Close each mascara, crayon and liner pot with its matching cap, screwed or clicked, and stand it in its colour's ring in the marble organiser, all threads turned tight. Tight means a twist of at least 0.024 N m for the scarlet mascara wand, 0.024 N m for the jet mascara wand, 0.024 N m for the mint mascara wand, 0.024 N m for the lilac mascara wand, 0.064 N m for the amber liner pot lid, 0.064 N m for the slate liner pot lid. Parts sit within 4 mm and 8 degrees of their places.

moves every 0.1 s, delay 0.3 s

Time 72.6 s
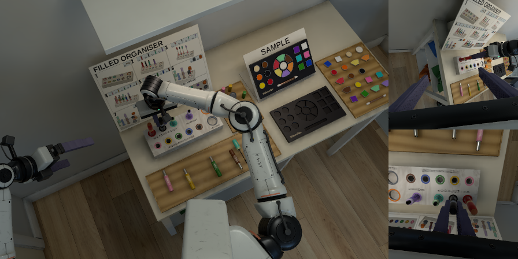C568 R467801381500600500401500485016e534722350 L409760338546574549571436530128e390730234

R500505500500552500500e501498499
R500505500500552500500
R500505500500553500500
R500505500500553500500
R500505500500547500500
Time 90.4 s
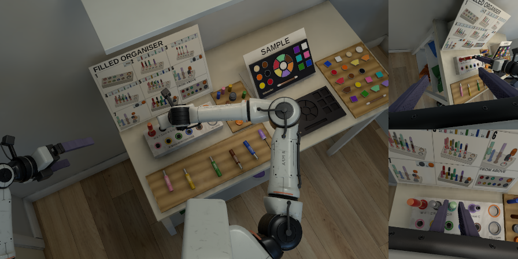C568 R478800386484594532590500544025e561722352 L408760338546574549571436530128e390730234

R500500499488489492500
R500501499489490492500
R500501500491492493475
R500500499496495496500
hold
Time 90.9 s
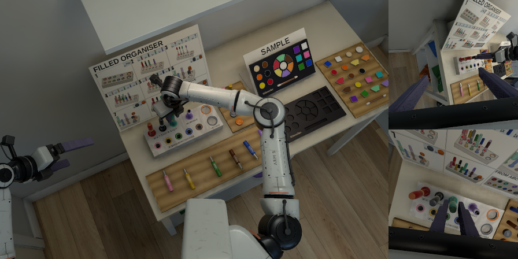C568 R478800386496600504578501563025e548724353 L408760338546574549571436530128e390730234

hold
R501501501500503500500
R500502501500515500500
R500503500500528500500
R500504500500541500500
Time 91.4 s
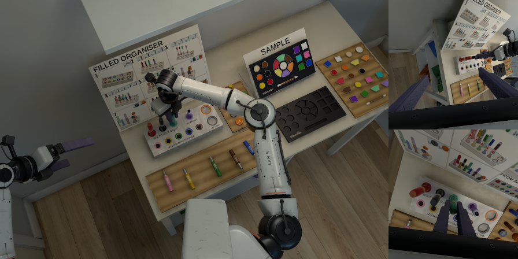C568 R478800386499600500575500566017e545725352 L408760338546574549571436530128e390730234

R500505500500551500500e499496499
R500505500500554500500
R501505500499555500500
R501505500499555500500
R501505500500555500500
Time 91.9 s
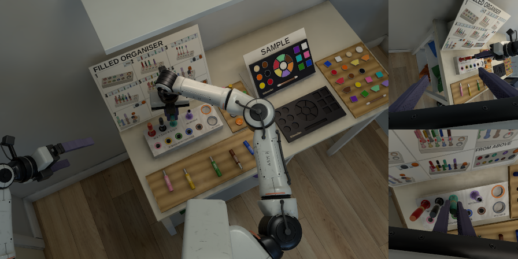C568 R478801386500600501600500501017e545724352 L409760338546574549571436530128e390730234

R500505499500555500500
R500505500500556500500e498496499
R500505500499556500500e498494498
R500505500500555500500
R500505499500555500500
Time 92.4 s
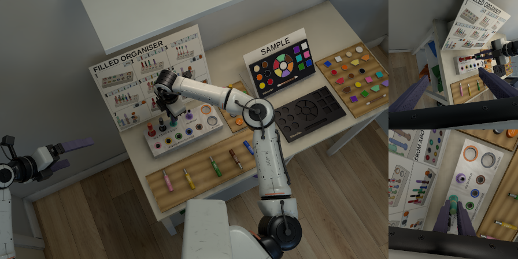C568 R478801386500600501541501409017e544721352 L409760338546574549571436530128e390730234

R500505499500555500500
R501505500500555500500
R500505500500555500500
R500505499500555500500
R500505499500555500500e499494498
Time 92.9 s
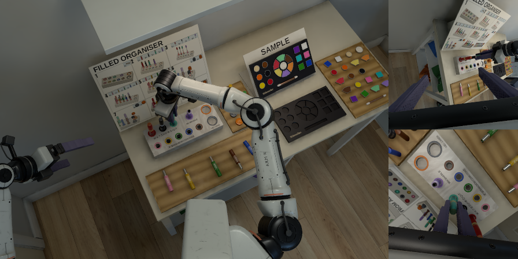C568 R478801386500600500441501419017e543719351 L408760338546574549571436530128e390730234

R500505499500555500500e498494498
R500505500500555500500e497497499
R500505500500555500500e500499499
R500505500500555500500e501504501
R500505500500556500500e501501500
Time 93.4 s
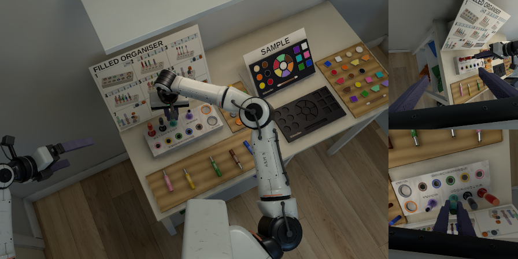C568 R478801386500600500400500501017e542717351 L409760338546574549571436530128e390730234

R500505500500556501500e500499500
R500505500500555501500e502503501
R500505500499553500500
R500505500499546500500
R500505500500535500500
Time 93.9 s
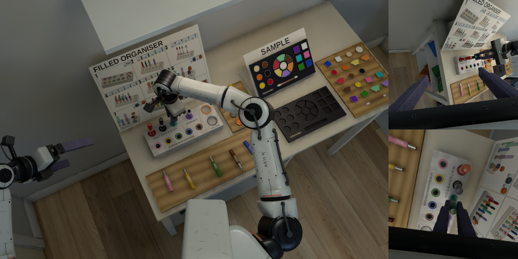C568 R478801386500600500452500588017e541716350 L408760338546574549571436530128e390730234

R500505499500520500500
hold
hold
hold
R501503500
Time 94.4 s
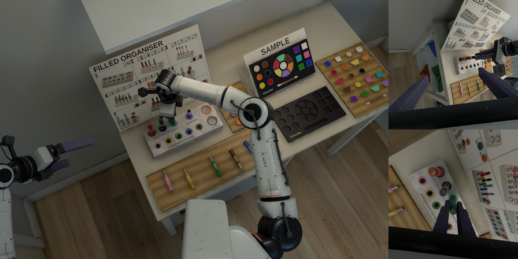C568 R478801386500600500514500599017e541716350 L408760338546574549571436530128e390730234

R501501500500500500510
R500500500500500500508
hold
hold
R500500500500497500500
R500500500500486500500
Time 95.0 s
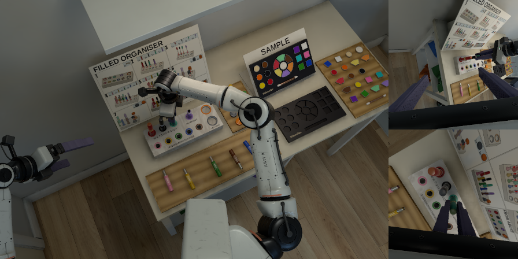C568 R478801386500600500514500599020e541716350 L408760338546574549571436530128e390730234

R501500500500473500500
R500500500500459500500
R500500499500450500500
R500500500500446500500
R500500500500445500500
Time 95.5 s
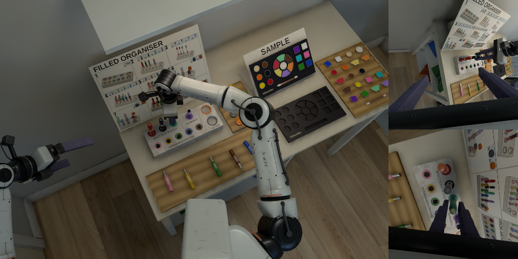C568 R478801386500600500475500597025e542717351 L408760338546574549571436530128e390730234

R500500500500446500500
R500500500500446500500
R500500500500446500500e500502501
R501500500500446500500
R500500500500445500500
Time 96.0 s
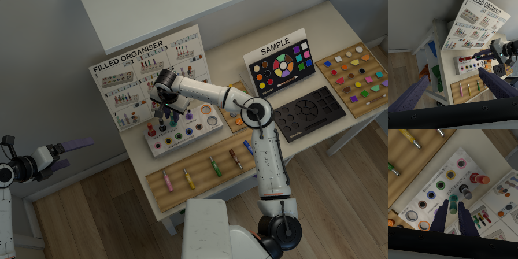C568 R478801386500600500404500527025e543720351 L408760338546574549571436530128e390730234

R500501500500445500500
R500500501500446500500
R500500500500448500500
R500500500500455500500
R500500500500465500475
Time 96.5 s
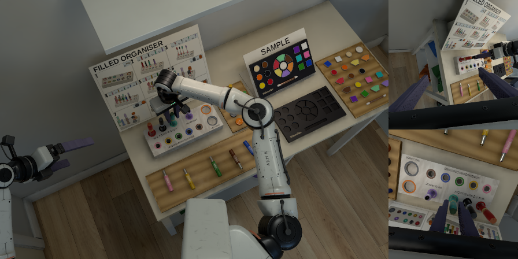C568 R478801386500600500422500438025e544722352 L408760338546574549571436530128e390730234

R499500500500481500500
R500501500500494500500
hold
R500501500500503500500
R500502500500514500500e498496499
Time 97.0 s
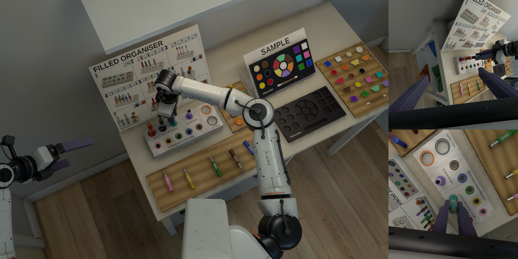C568 R478801386500600500474500403017e544724352 L408760338546574549571436530128e390730234

R500504500500528500500
R500506500500541500500
R500508500500550500500
R500509500500554500500
R501510500499555500500
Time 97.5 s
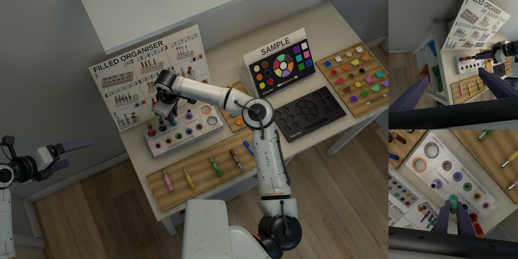C568 R478801386500600500439500421017e544722352 L408760338546574549571436530128e390730234

R501511500499555500500
R501511500500555500500e498498500
R501511499500555500500e498497500
R501511499499555500500e498499500
R501511499499555500500e496499500
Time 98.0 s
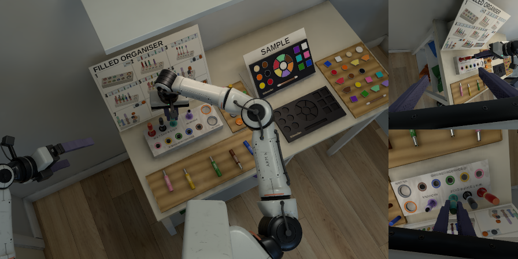C568 R478801386500600500400500502017e543721352 L409760338546574549571436530128e390730234

R501511500499555500500
R501511500499555500500
R501511500499554500500
R501511500499546499500
R501511500499535499500
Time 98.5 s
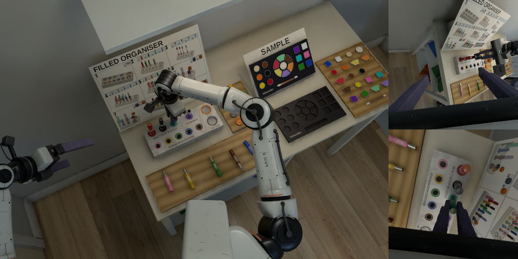C568 R477801386499600500461499592017e542718351 L409760338546574549571436530128e390730234

R501511500500520499500
hold
hold
hold
R502506500
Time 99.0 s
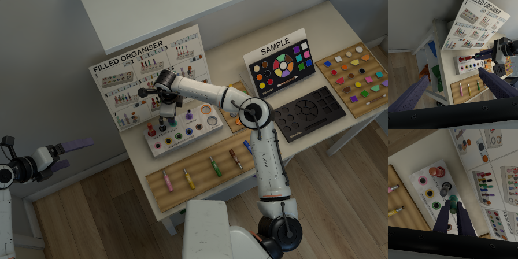C568 R477801386500600500513500599017e541717350 L409760338546574549571436530128e390730234

R502501500499501500510
R501501500499501500508
R501501500
hold
R500498500
R500489500
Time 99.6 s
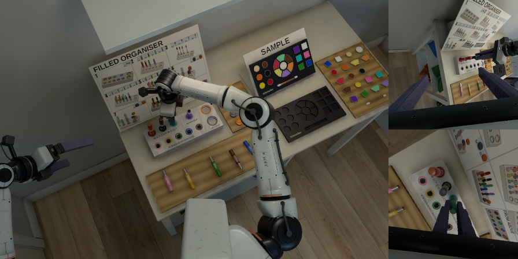C568 R478801386499600500514501599017e542717350 L408760338546574549571436530128e390730234

R500479500500498500500
R502473499499488500500
R505472499498476499500
R511480498497463499500
R516489497496454500500
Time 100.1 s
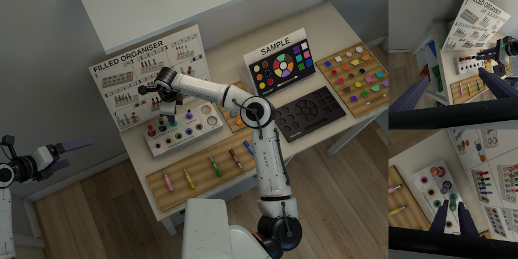C568 R478795386500600499510501599025e543714350 L408760338546574549571436530128e390730234

R521496497495450500500e513501502
R524498496494449500500e514503502
R526499495494449502500e519503502
R528501496493450503500
R529501496493450503500
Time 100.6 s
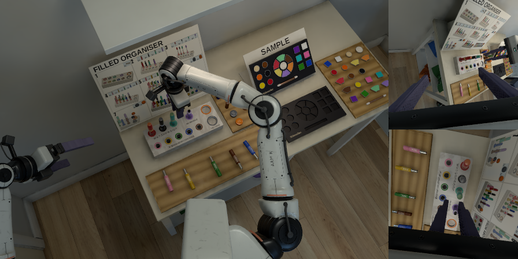C568 R485787384502600494444506582025e547713350 L409760338547574549571436530128e390730234

R530503495493450504500
R530503495492450505500
R530504496492450506500
R530505495491451507500
R531505495491452507500
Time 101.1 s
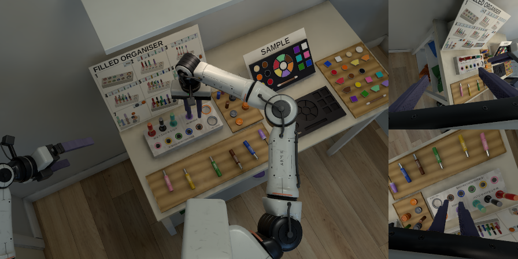C568 R500787382507599486400507499025e559716351 L408760338547574549571436530128e390730234

R531505496491452508500e520506497
R531506495491452509500e519505497
R531507495490453509500e519507496
R531507495490454510500e518507496
R531508496490454511500
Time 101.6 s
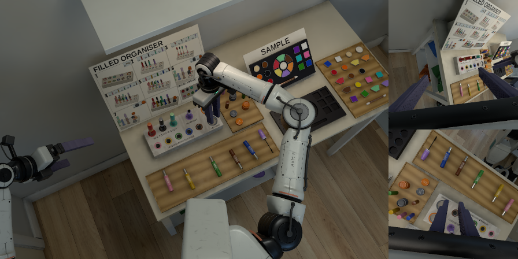C568 R519790379511597477451485414025e574721350 L408760338547574549571436530128e390730234

R531508496490454511500
R530509495489455512500
R530509495489456512500
R530510496489456513500
R530511496488457513500
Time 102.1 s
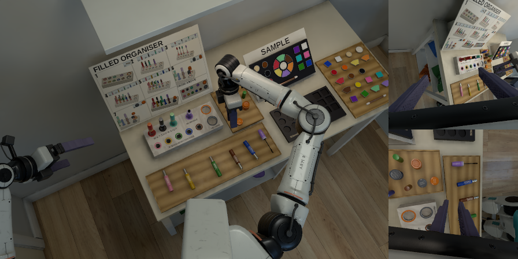C568 R535794377514595471530468410025e582725347 L408760338547574549571436530128e390730234

R530512496488458514500
R528513496488458515500
R527515495489459515500e509502495
R526517496489460515500e508503496
R522517497490466513500
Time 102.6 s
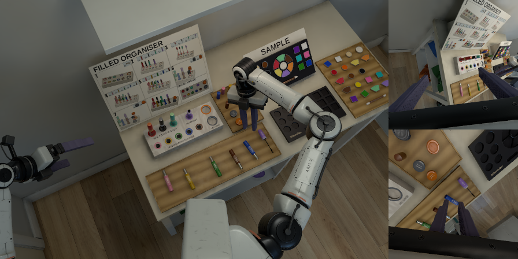C568 R553801374517591463594474480025e592731343 L408760338547574549571436530128e390730234

R519519497492474510500
R512518498495485506500
R506516499
R503509500
hold
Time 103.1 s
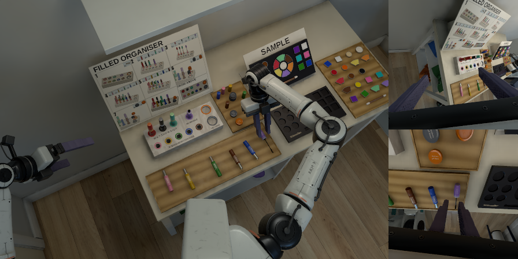C568 R565809372520589458592498540025e595733342 L408760338546574549571436530128e390730234

R500500500
hold
R499501500
R499505500500499500500
R500509500
R500511500
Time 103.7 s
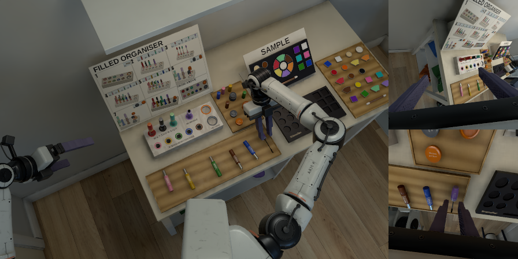C568 R567814372520588458590500543025e595734342 L408760338546574549571436530128e390730234

R500511500
R500509500
R500506500500500500475
hold
hold
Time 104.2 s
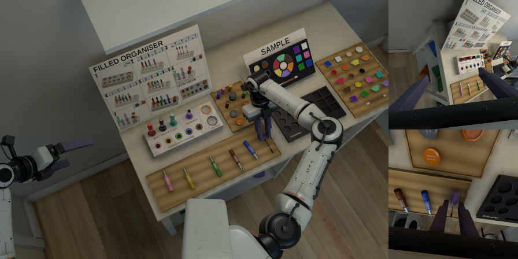C568 R567818372521588458590500544025e594735342 L408760338546574549571436530128e390730234

hold
hold
hold
R500498501501500500500
R500490501502500500500
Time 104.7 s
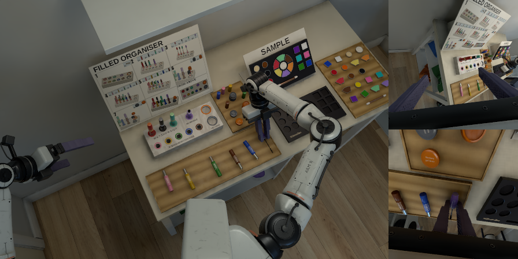C568 R567820372521588458590500544017e594736343 L408760338546574549571436530128e390730234

R498480501503500500500
R493475503509502499500
R487474506515504498500
R479474508520504499500
R471475510522504499500
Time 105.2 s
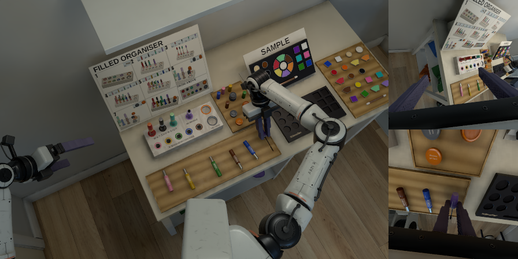C568 R565812373521591465590496543017e598734340 L408760338547574549571436530128e390730234

R463476512525506500500
R456476514528507501500
R449475516531507503500e486489509
R442474518534507505500e478486514
R438475518535507507500
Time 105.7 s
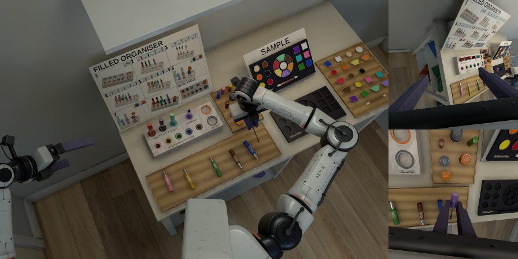C568 R550800378521598502593480529017e601732338 L408760338547574549571436530128e390730234

R436477518535507509500
R438479517534506511500
R442482515533504512500
R449486513529502512500
R458491510524501510500
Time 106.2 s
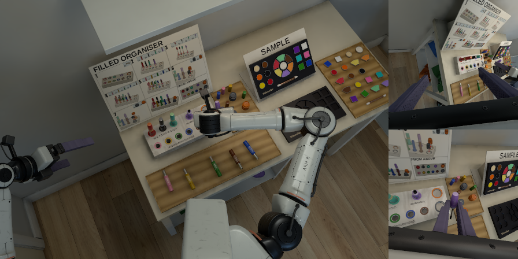C568 R514785389514575564598482500017e579725349 L408760338546574549571436530128e390730234

R472497507516501507500
R483502503508500504500
R492502502
hold
R500500500500500500500
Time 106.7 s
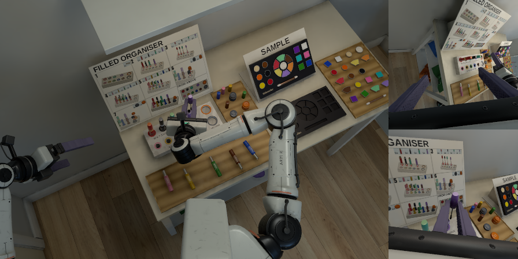C568 R494781393507548587600499493017e561728353 L408760338546574549571436530128e390730234

hold
R501501500
R501503500
R501507500e499499500
R501511501
R500515501
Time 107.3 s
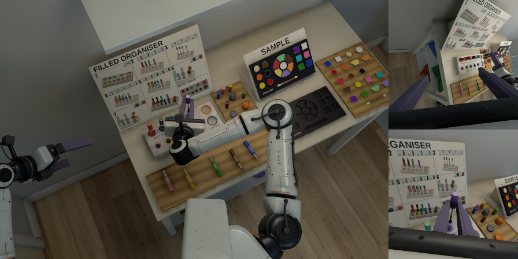C568 R493781393506547588600500493017e559729353 L408760338546574549571436530128e390730234

R500517500
R500518499
R500514500500499501500
R500509500
R501504500500500500500
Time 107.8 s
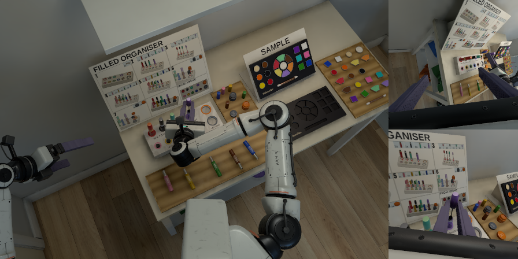C568 R493789394506547588600500493017e557731353 L408760338546574549571436530128e390730234

R500501500
hold
hold
R500503500
R500507500
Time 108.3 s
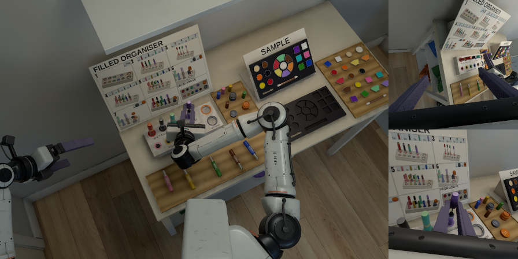C568 R493792394505547588600501494017e557733353 L408760338546574549571436530128e390730234

R500511500
R500514500
R500513500
R500511499
R500508500
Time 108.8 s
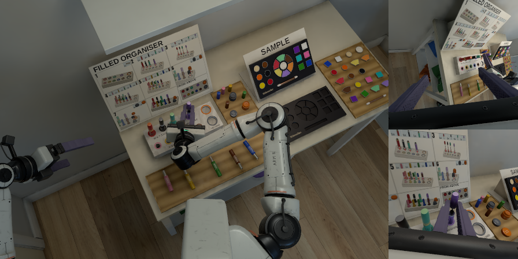C568 R493795394505547588600500494017e556734354 L408760338546574549571436530128e390730234

R500506500
R500506500
hold
R500503500
hold
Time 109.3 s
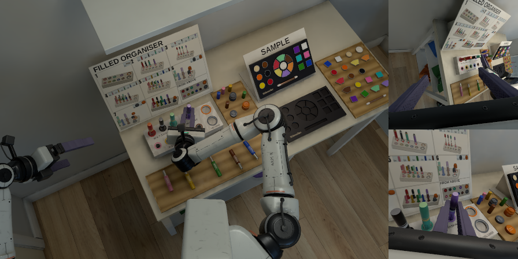C568 R493800394505546588600501494017e555737353 L408760338546574549571436530128e390730234

hold
hold
R500500500500500500500
hold
hold
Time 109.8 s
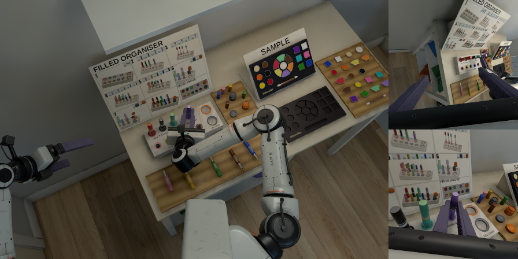C568 R493801394505546588600501494017e554737354 L408760338546574549571436530128e390730234

hold
R500500501500500500510
R500500501500500500508
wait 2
R500500500498498500500
R501501499492494500500
R501501499485490500500
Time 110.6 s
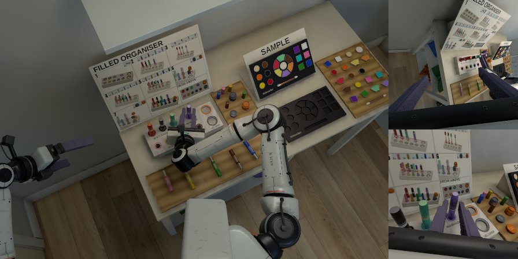C568 R493801394505546588600500494026e554737354 L408760338546574549571436530128e390730234

R501499499478485499500
R500498499474482497500
R499498499474481495500
R499498500476482494500
R500499500478484494500
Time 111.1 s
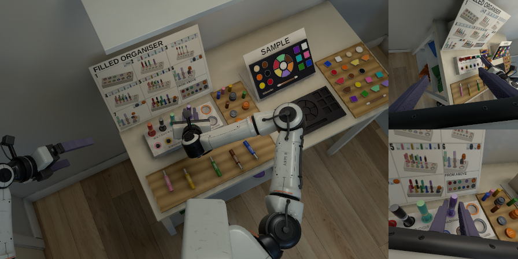C568 R494801393491568573599499512025e568732352 L408760338547574549571436530128e390730234

R500499500480485493500
R500500499483486493500
R499500499486488493500
R500500500487489492500
R500500500488490492500
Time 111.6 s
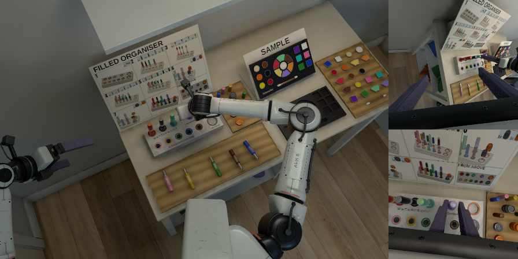C568 R493800394484594530589500545025e575726350 L408760338546574549571436530128e390730234

R500501500489490492500
R500500500490491492500
R500500500492492493500
R500500500494494495475
R500500500497497497500
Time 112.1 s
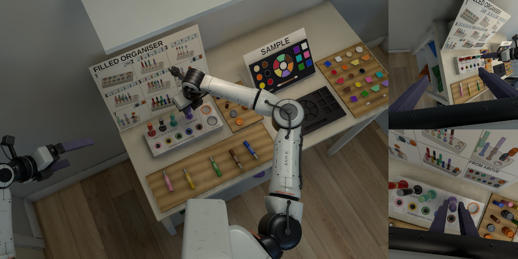C568 R493800394494600508580500560025e565726352 L408760338546574549571436530128e390730234

hold
hold
hold
hold
hold
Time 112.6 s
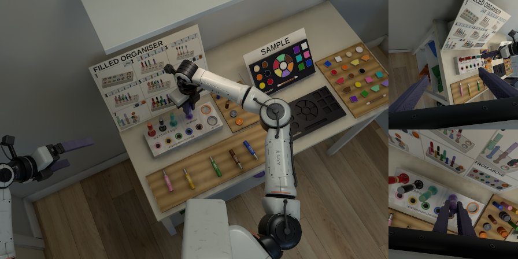C568 R493800393500600500575500566017e556726353 L408760338546574549571436530128e390730234

hold
R500502500500513500500
R500504500500528500500
R501505500500540500500e499497500
R501506500500548500500
R501506500500552500500
R501506500500552500500
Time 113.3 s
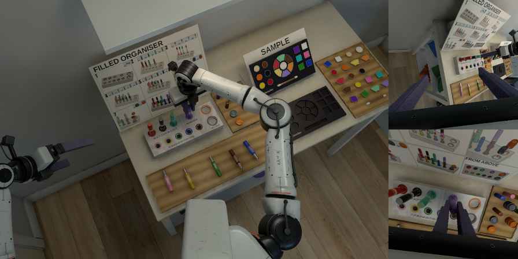C568 R493800393500600500594500533017e556725353 L408760338546574549571436530128e390730234

R501506501500552500500
R501506501500552500500
R501506500500553500500e499497500
R501506500500553500500e499497500
R501506500500552499500e499497499
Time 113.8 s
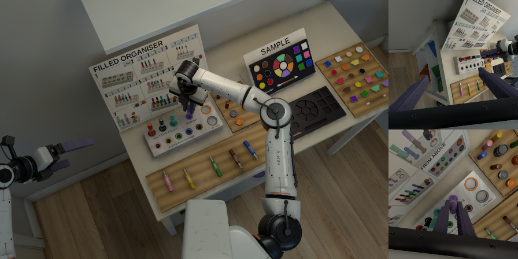C568 R493800393500600500585500448017e556725353 L408760338546574549571436530128e390730234

R501506500500552499500
R501506500500552500500
R501506500500552500500
R501506500500553500500
R501506500500553499500
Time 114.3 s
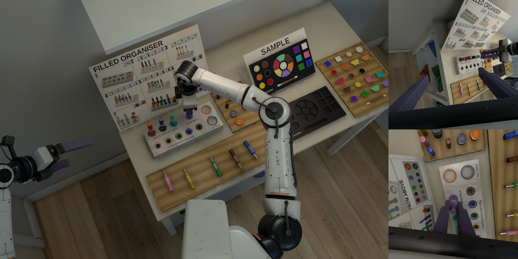C568 R493801393500600500492500400017e556722353 L408760338546574549571436530128e390730234

R501506500500552499500e497496499
R501506500500552500500e498494499
R501506500500552500500
R501506500500553500500
R501506500499553499500
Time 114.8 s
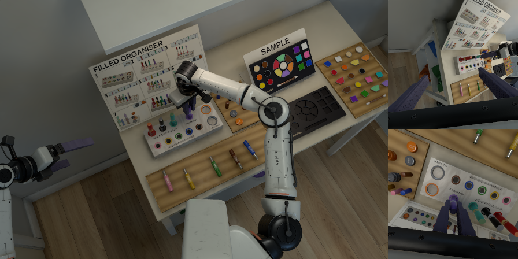C568 R493801393500600500417500444017e555721352 L408760338546574549571436530128e390730234

R501506500499552499500
R500506500500552499500
R501506500500552500500
R501506500500552500500
R501506500499553500500
